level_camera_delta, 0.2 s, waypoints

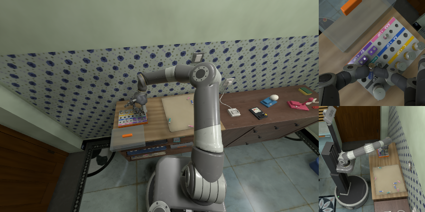R -174 692 495, -26 92 -28, -78 -4 62, 7, tips 0 -17 158, 30 110 169, 0 13 160, -30 106 171. Base. Camera 1652, 0 78 63, 100 0 0

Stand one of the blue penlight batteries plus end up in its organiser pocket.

R407499492475515520493t500502499i500506495m500496498r500500500 B500500500
